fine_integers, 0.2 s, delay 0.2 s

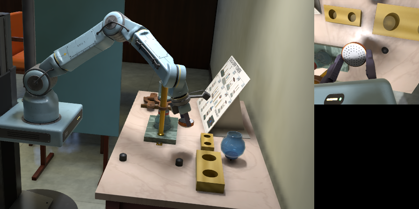R 687 -179 138, 35 13 -93, 35 -94 0, 56. Camera 671 -1548 702, -7 94 -35, 99 10 7
68702,-17935,13822,-29713,-5367,-5687,5635

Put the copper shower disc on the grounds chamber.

68491,-13617,23297,-30191,-3453,-5794,4779
